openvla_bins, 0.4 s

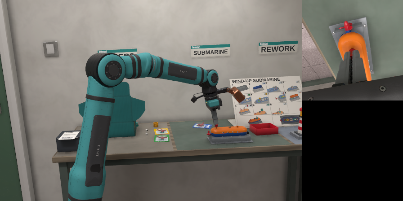R 321 106 1415, 22 95 21, -1 -21 98, 3. Base. Camera 1310, -5 -98 -20

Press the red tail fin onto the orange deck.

130 141 131 128 128 128 0 128 128 128
